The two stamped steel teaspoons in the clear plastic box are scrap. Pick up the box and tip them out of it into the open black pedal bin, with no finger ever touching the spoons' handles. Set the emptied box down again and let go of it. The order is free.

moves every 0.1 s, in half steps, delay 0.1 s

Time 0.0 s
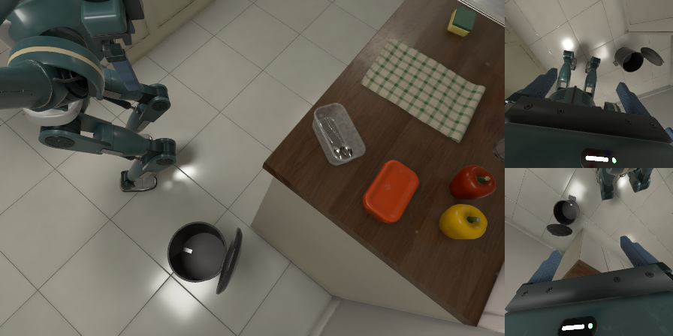C569 R454605336499600500479500598110e398585302 L462605416500600500522500402110e407575461

hold
R500500500500510500500
R500500500500526500500e500500500
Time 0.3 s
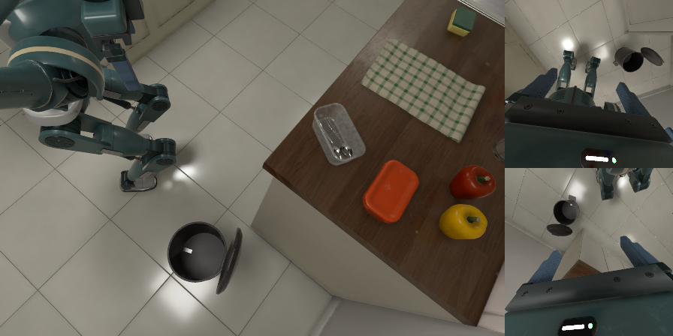C569 R454605336499600500480500598110e398585302 L462605416500600500522500402110e407575461

R500500500500552500500e500500500
R500500500500576500500e500500500
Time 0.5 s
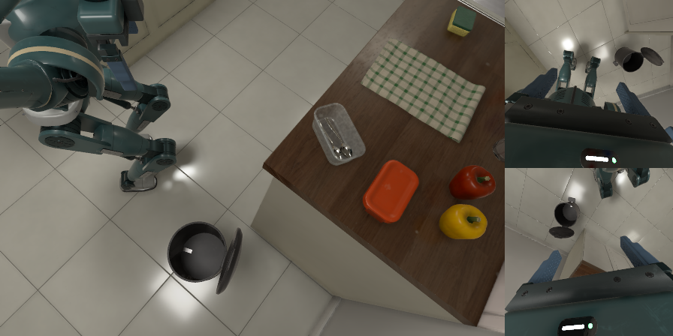C569 R454605336499600500499500600110e398585302 L462605416500600500522500402110e407575461

R500500500500594500500e500500500
R500500500500604500500e500500500
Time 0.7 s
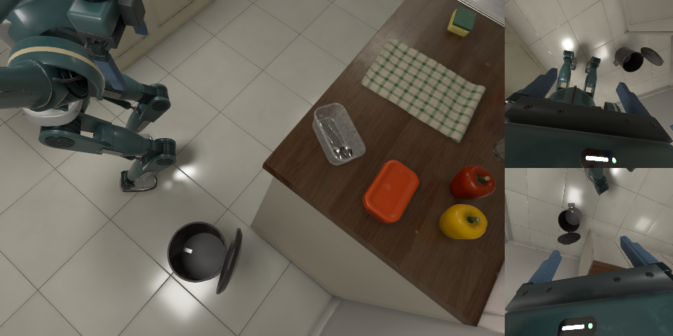C569 R454605336499600500523500597110e397585302 L462605416500600500522500402110e407575461

R500500500500608500500e500500500
R500500500500608500500e500500500
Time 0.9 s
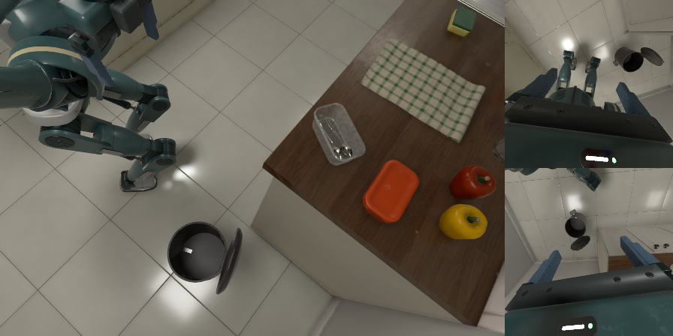C569 R454605336499600500566501575110e397585302 L462605416500600500522500402110e407575461

R500500500500608500500e500500500
R500500500500608500500e496496504
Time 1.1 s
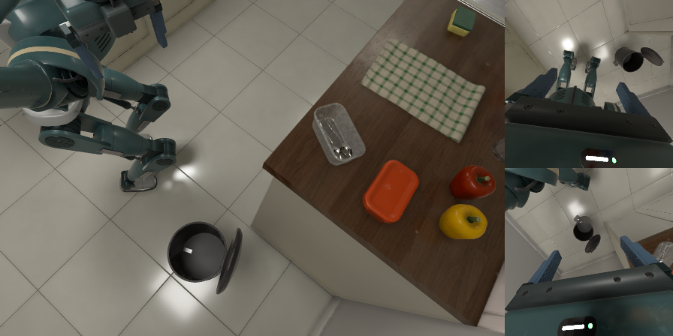C569 R454605336499600500585501553110e397585302 L462605416500600500522500402110e407575461

R500500500500608500500e494496506
R500500500500608500500e499500501
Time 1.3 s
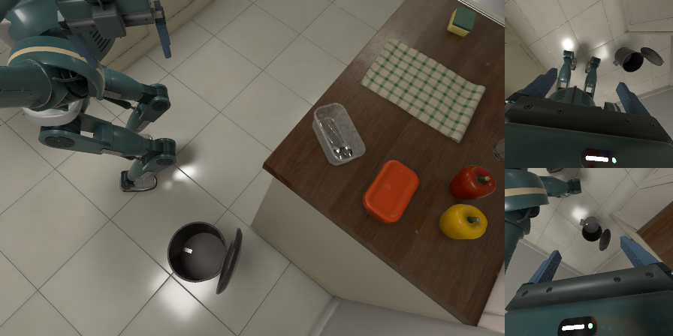C569 R454605336499600500600501506110e397585303 L462605416500600500522500402110e407574461

R500500500500608500500e501502499
R500500500500608500500e502502496
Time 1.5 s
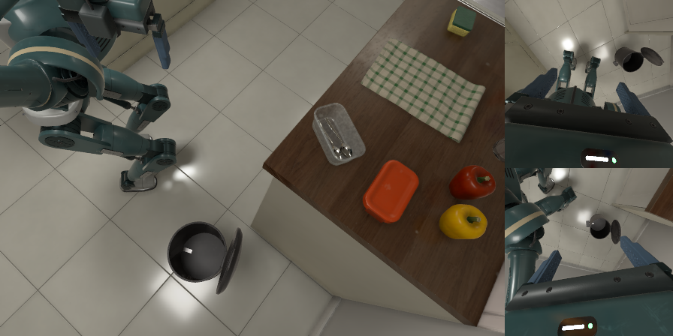C569 R454605336499600500594501467110e397585303 L462605416500600500522500402110e407575461

R500500500500604500500e499500499
R500500500500600500500e499500501
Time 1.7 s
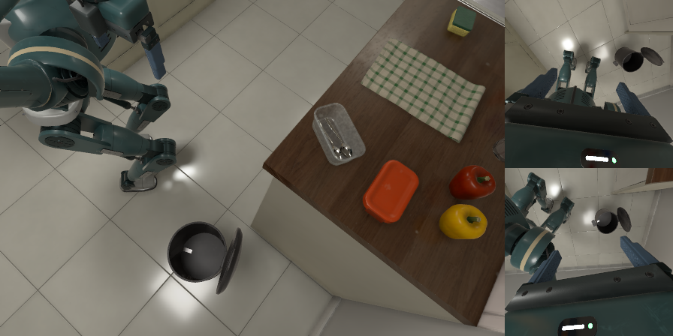C569 R454605336499600500581501441110e397585303 L462605416500600500522500402110e407575461

R500500500500584500500e501502499
R500500500500560500500e504504496
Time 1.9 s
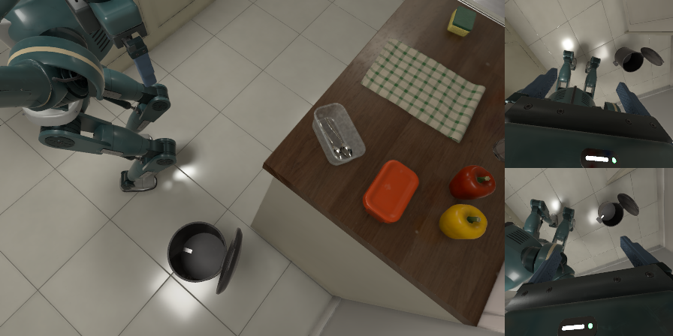C569 R454605336499600500555501417110e397585303 L462605416500600500522500402110e407575461

R497512491502536493500
R492530477505518485500
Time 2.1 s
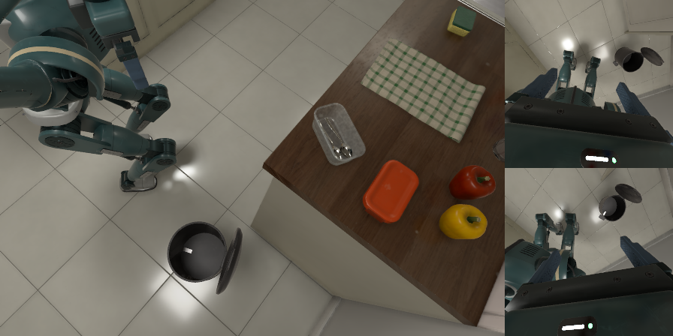C569 R454606336501600500537500407110e396586301 L462605416500600500522500402110e407575461

R487546463508508476500e453560442
R487560452509506469500e448586428
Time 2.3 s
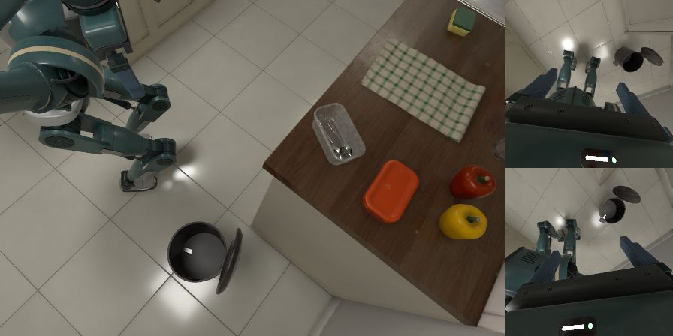C569 R453611332509600503534500406110e392592295 L462605416500600500522500402110e407575461

R491568447511506465500e438602432
R496574446509506463500e420600454
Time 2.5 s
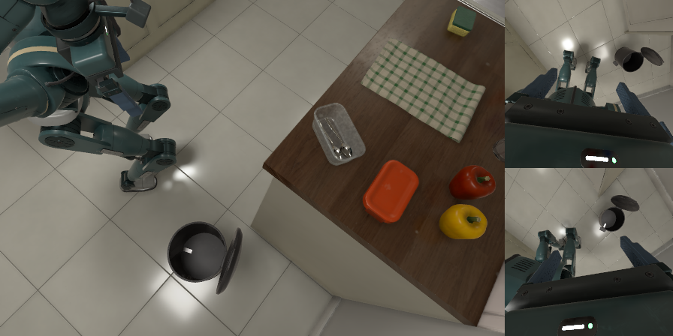C569 R452616328519598505532499405110e389597291 L462605416500600500522500402110e407574461

R501574446508508465500e416600470
R505574448507508463500e427612476
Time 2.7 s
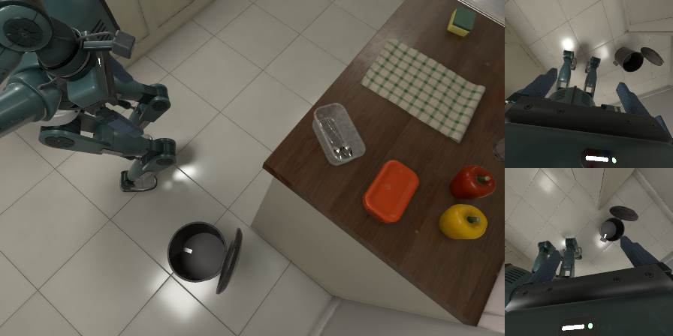C569 R452625322532594508530499404110e381608286 L462605416500600500522500402110e407575461

R514576448507508463500e432618484
R521576450507508463500e435614498
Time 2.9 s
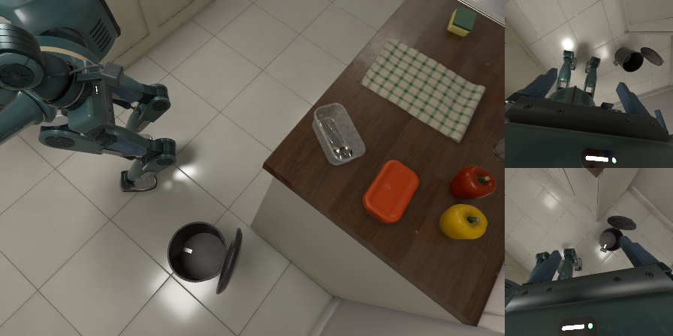C569 R453633317545589510527497404110e373620283 L462605416500600500522500402110e407575461

R529574453507510463500e440606510
R538574453507512463500e446598519
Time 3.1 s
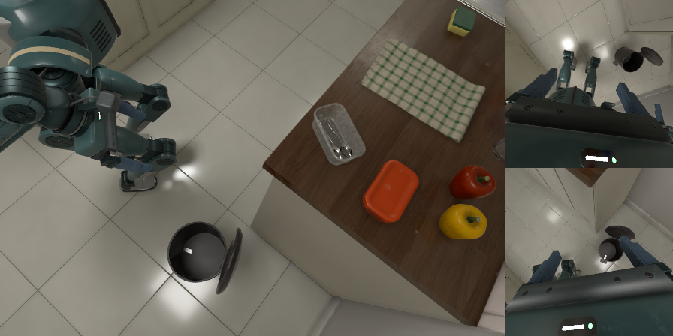C569 R455641312557582511524496403110e366632283 L462605416500600500522500402110e407575461

R548572454507512463500e464598520
R559568458507514463500e478584518
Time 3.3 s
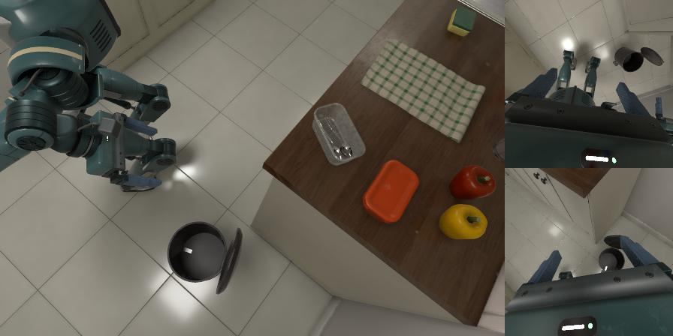C569 R460648307568573510519496402110e360643284 L462605416500600500522500402110e407575461

R576562464506516466500e491554508
R587556467506518466500e510528499
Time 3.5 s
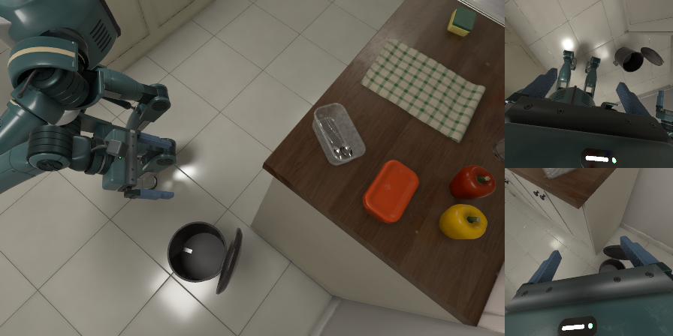C569 R467655304577563509514496401110e358652286 L462605416500600500522500402110e407575461

R598542475508520470500
R606528487509524475500
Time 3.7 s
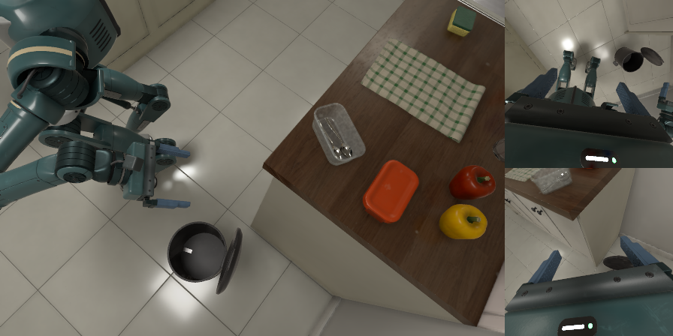C569 R477661301585553505508498400110e359656286 L462605416500600500522500402110e407574461

R610512500510526479500
R610494508510528485500
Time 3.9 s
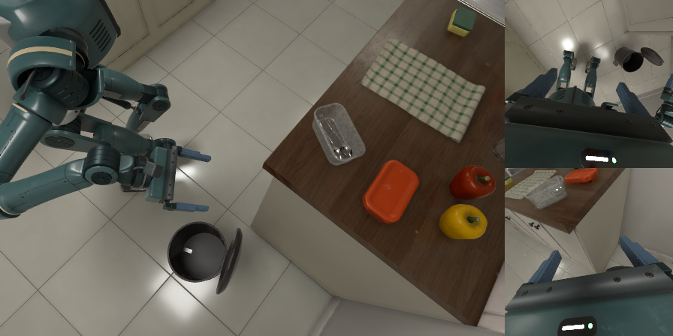C569 R488663301589545500499501400110e366656282 L462605416500600500522500402110e407575461

R607478517509530489500
R603464524509534492500
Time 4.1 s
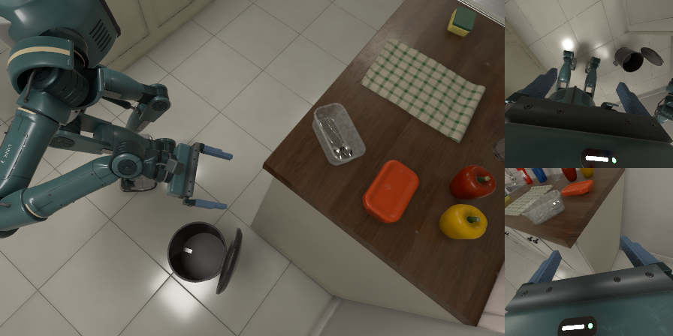C569 R500662302591541493490505401110e378656277 L462605416500600500522500402110e407575461

R595456533510536496500
R590454542507536499500
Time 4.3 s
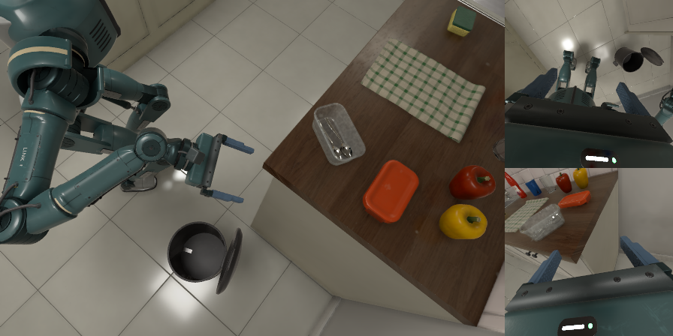C569 R510658306591539483479508403110e394653274 L462605416500600500522500402110e407575461

R582454549506538500500
R578454556506538503500
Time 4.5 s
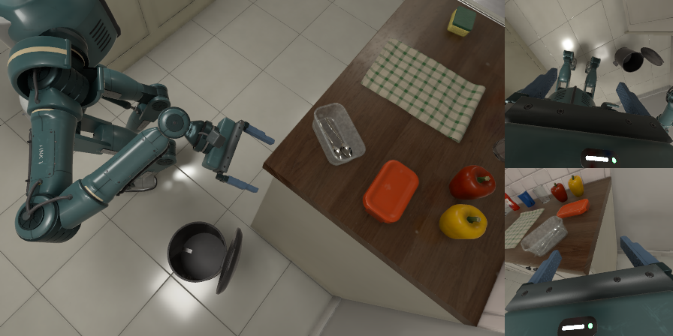C569 R519653310588539473466510406110e412647275 L462605416500600500522500402110e407575461

R573460563504538504500e651430571
R569466567503538506500
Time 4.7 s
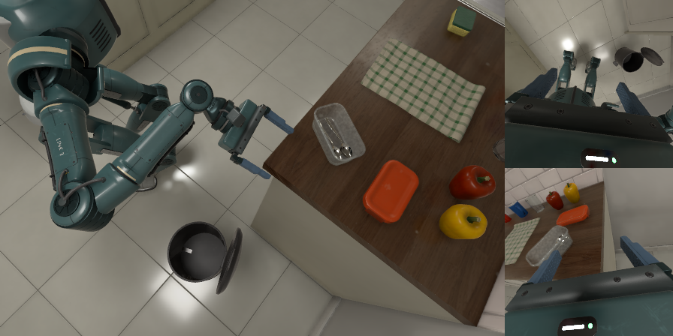C569 R528649316583541461453512412110e429641280 L462605416500600500522500402110e407575461

R566470569500540506500
R565482577500538506500
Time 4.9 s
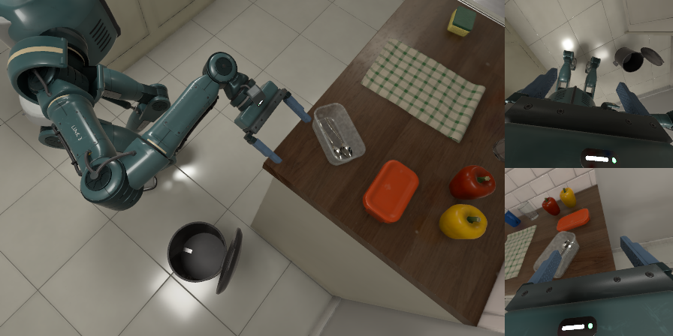C569 R537644325573543447437511423110e451631295 L462605416500600500522500402110e407574461

R563494581498536507500
R563504584497536508500e584466646
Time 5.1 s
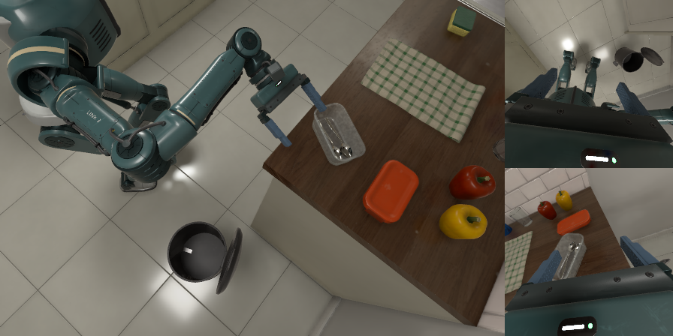C569 R542644331566544440430509430110e457629302 L462605416500600500522500402110e407574461

R559512579497532508500e567472652
R553514571496528507500e550492645
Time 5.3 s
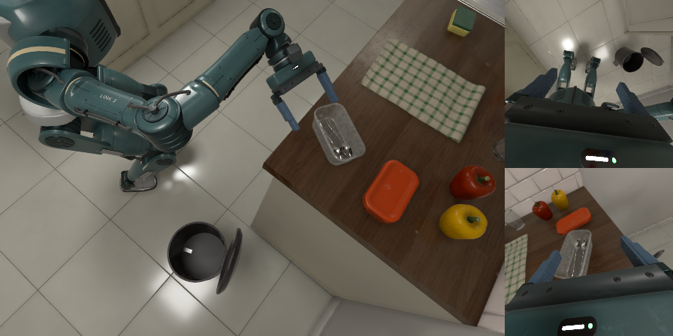C569 R550645342554545429419505442110e469624325 L462605416500600500522500402110e407575461

R544520558497522506500
R537520548497516506500
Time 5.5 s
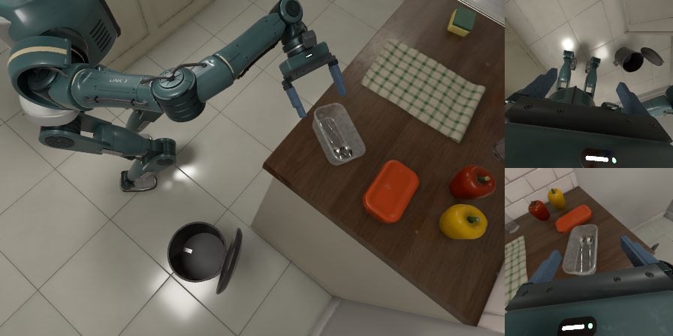C569 R554646348546546424413503450110e473625339 L462605416500600500522500402110e407574461

R529518536498512504500
R521514525497508503500
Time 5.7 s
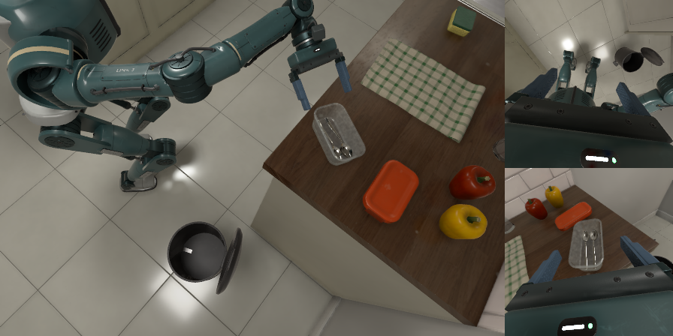C569 R557648352541546421411501454110e475627350 L462605416500600500522500402110e407574461

R512510513499504501500
hold
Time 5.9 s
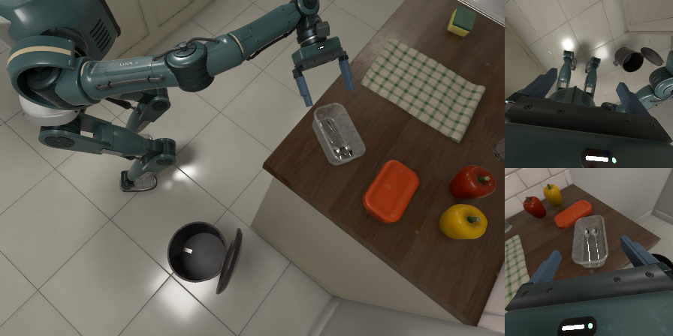C569 R559649354539545420410500456110e475629356 L462605416500600500522500402110e407574461

hold
hold
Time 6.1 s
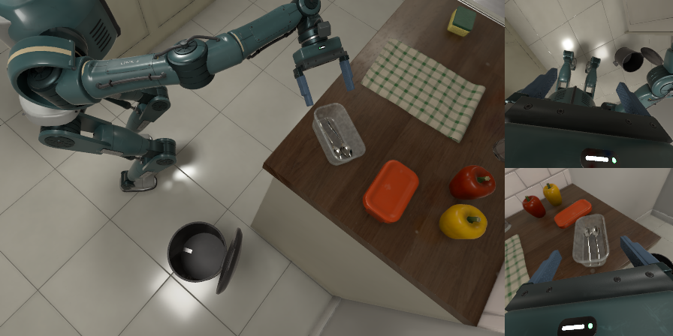C569 R559650354539546420410500456110e475629356 L462605416500600500522500402110e407574461

R503508497
R503520494
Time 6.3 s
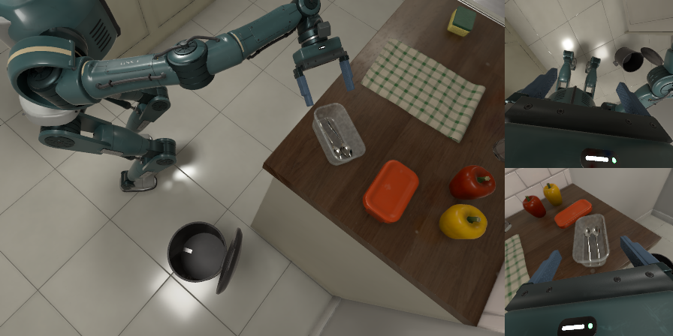C569 R559650354539546420410500456110e475629356 L462605416500600500522500402110e407574461

R507536487
R512548483
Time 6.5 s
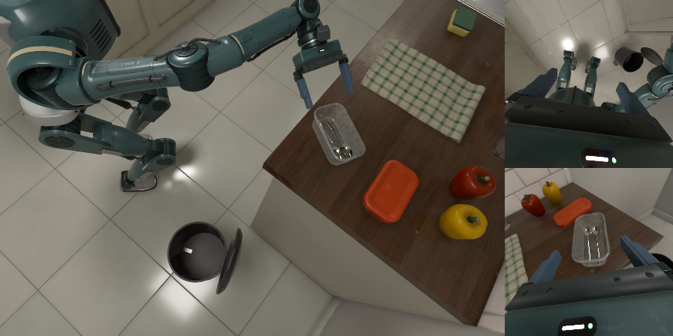C569 R560654353539546420410500456110e476631355 L462605416500600500522500402110e407574461

R513552479
R515552478500498500500
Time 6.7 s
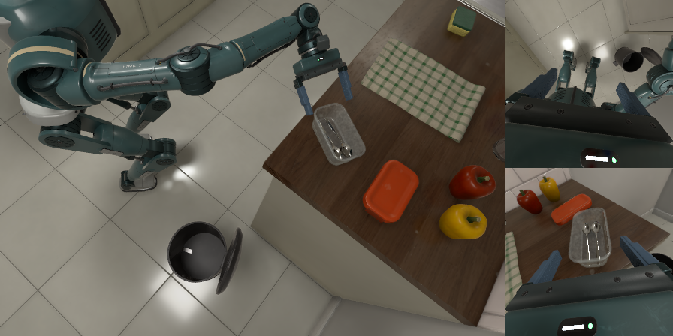C569 R561658352539546420410500456110e476632354 L462605416500600500522500402110e407574461

R513546476
R512540480
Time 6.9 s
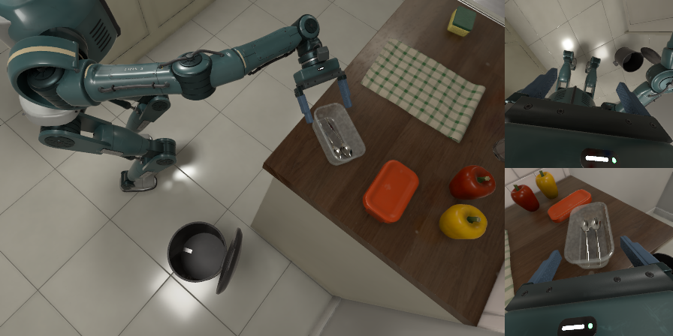C569 R562663349540546420411500455110e476635353 L462605416500600500522500402110e407574461

R510530482
R507524485
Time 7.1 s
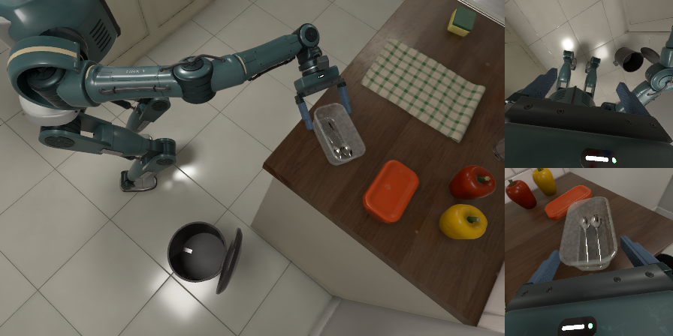C569 R564667347540546420411500455110e477637352 L462605416500600500522500402110e407574461

R507516487
R504510493
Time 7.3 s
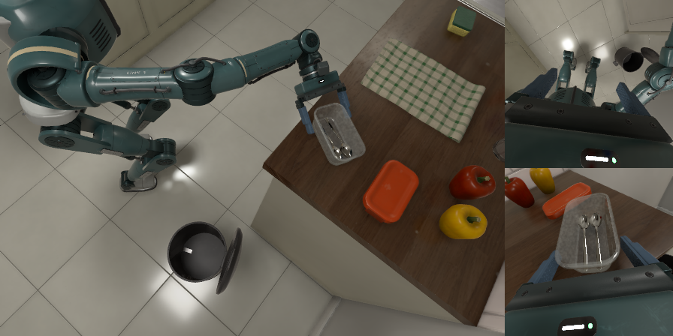C569 R565670345540546420411500455110e477639352 L462605416500600500522500402110e407574461

R499504496
R493502496500500500493
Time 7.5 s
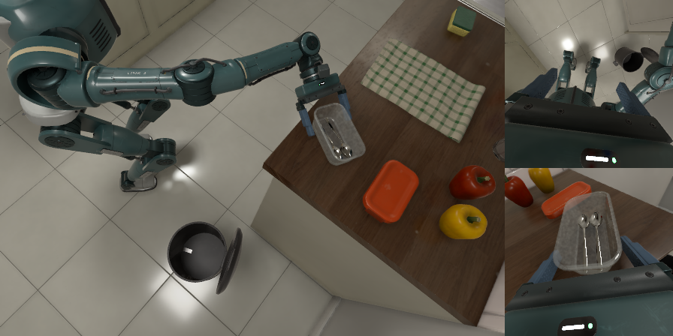C569 R564670345540546420411500455110e477639352 L462605416500600500522500402110e407574461

R489500494
R486500494500500500485
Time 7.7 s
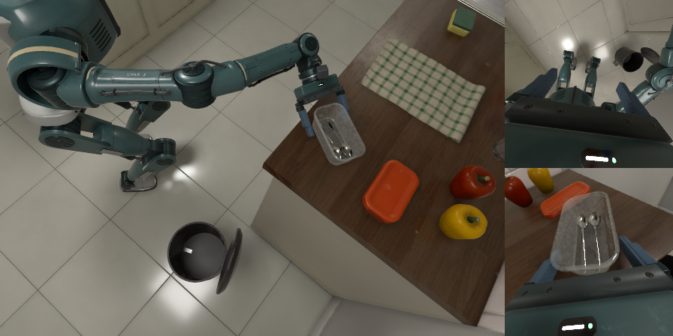C569 R563670344540546420411500455103e477639349 L462605416500600500522500402110e407574461

R489498494
R493500496
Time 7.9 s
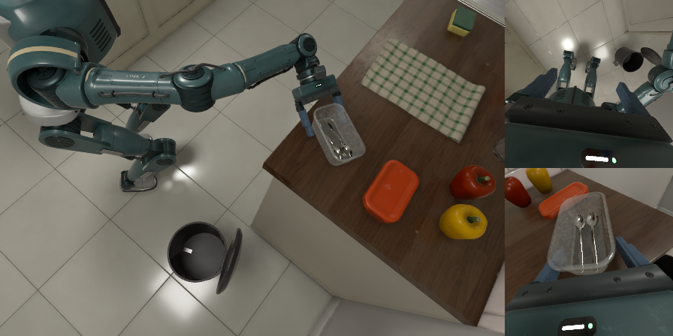C569 R562670343540546420411500455091e477639348 L462605416500600500522500402110e407574461

hold
hold
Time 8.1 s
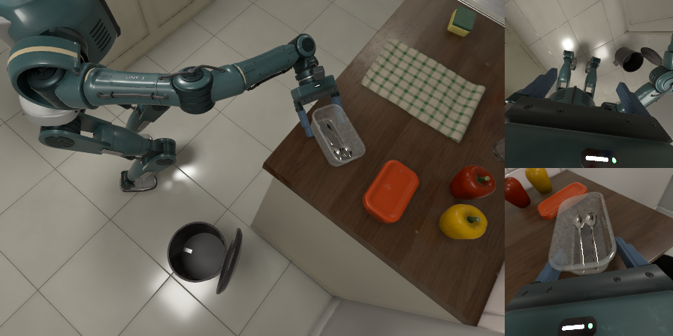C569 R562670343540546420411500455092e477638346 L462605416500600500522500402110e407574461

R500500500500500500483
hold
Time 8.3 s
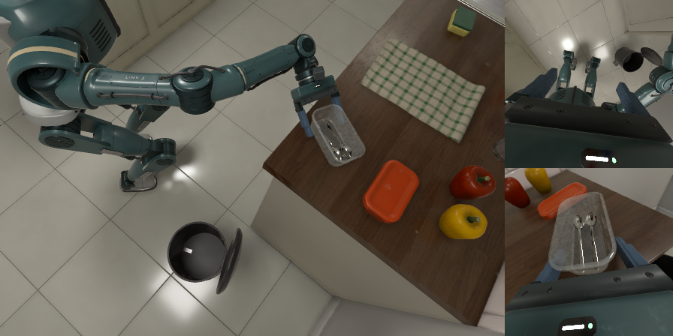C569 R562670343540546420411500455087e477638346 L462605416500600500522500402110e407574461

hold
hold
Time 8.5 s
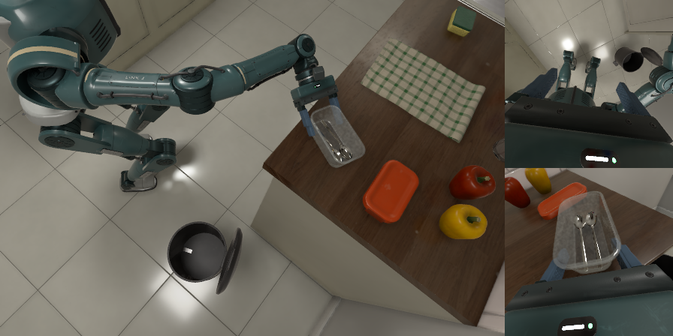C569 R562670343540546420411500455079e477638346 L462605416500600500522500402110e407574461

hold
hold
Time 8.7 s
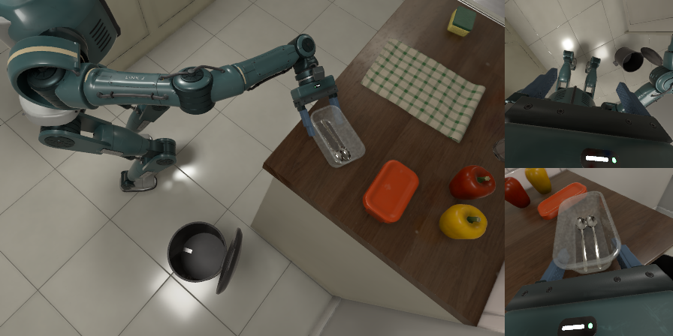C569 R562670343540546420411500455079e477638346 L462605416500600500522500402110e407574461

hold
hold
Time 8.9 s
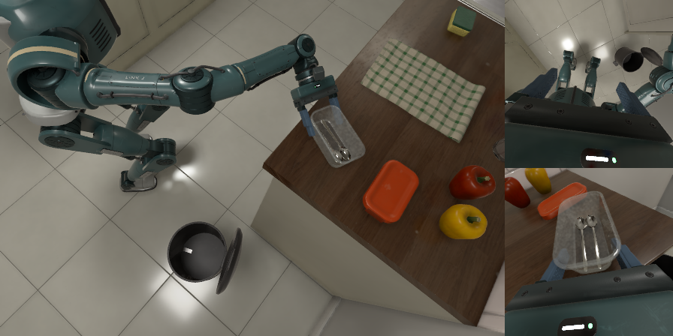C569 R562670343540546420411500455079e477638346 L462605416500600500522500402110e407574461

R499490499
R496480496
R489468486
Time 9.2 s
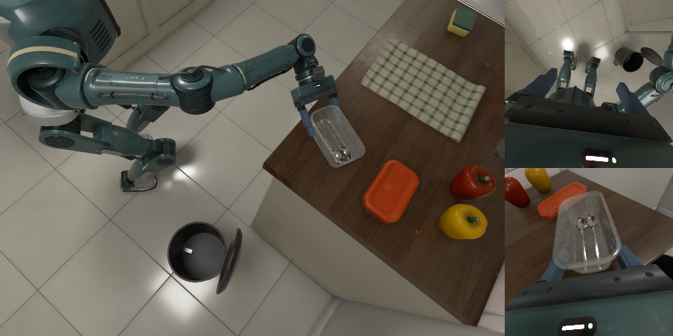C569 R562669343540546420411500455079e476637345 L462605416500600500522500402110e407574461

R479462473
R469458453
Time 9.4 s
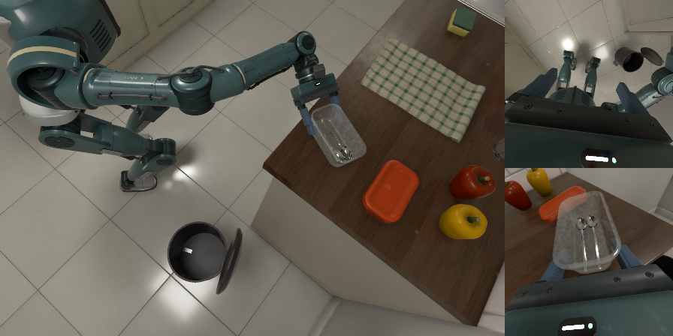C569 R560666341540546421411500455080e476635341 L462605416500600500522500402110e407574461

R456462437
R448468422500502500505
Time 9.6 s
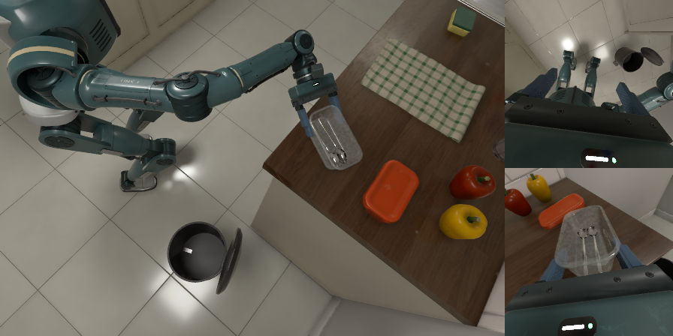C569 R556661335540546421411500455081e473631331 L462605416500600500522500402110e407574461

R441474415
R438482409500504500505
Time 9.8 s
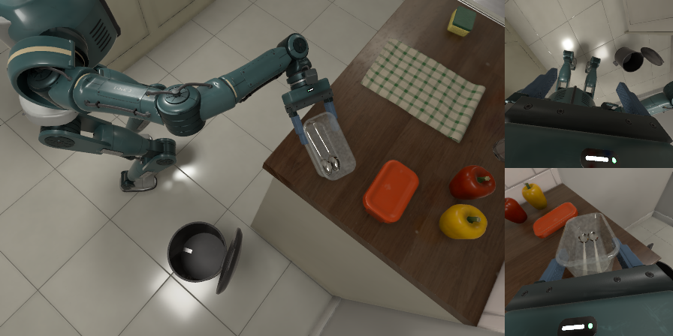C569 R552659329540546421411500455081e471630326 L462605416500600500522500402110e407574461

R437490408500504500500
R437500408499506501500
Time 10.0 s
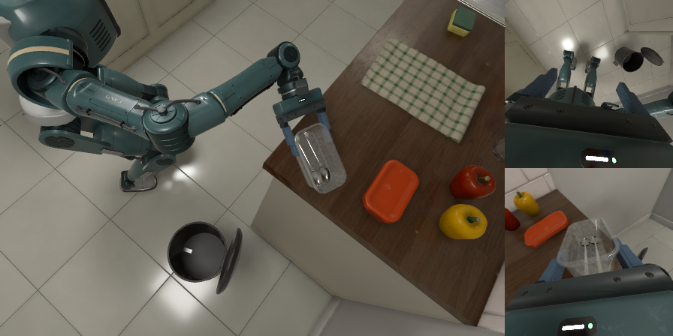C569 R546657320540546420410500456082e466629315 L462605416500600500522500402110e407574461

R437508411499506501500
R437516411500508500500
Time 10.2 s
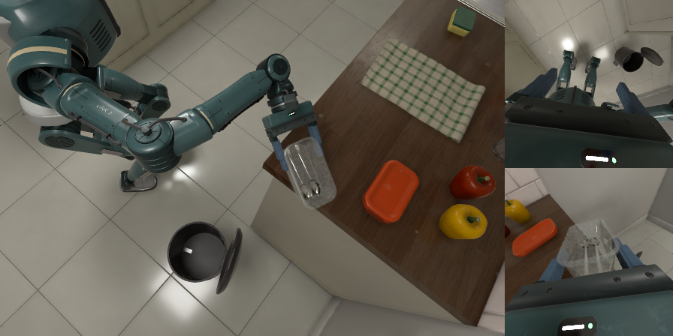C569 R539656310538545420410500457082e460630305 L462605416500600500522500402110e407574461

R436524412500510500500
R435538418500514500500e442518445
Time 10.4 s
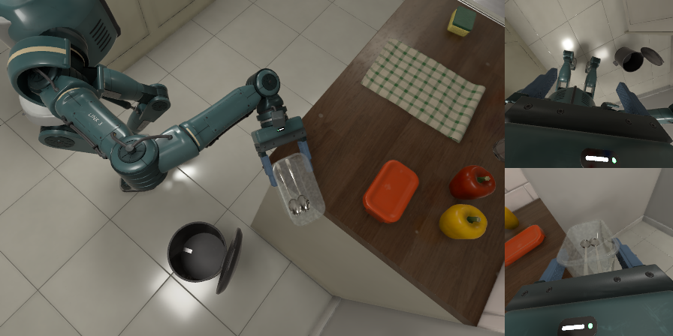C569 R531659298535546418408500460081e451633294 L462605416500600500522500402110e407574461

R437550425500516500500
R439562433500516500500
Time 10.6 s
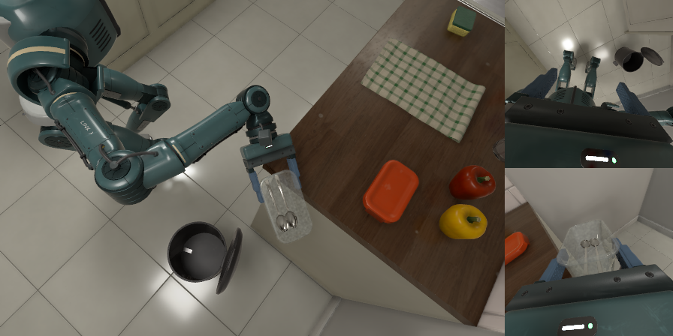C569 R525662291532546417407500464081e447634291 L462605416500600500522500402110e407574461

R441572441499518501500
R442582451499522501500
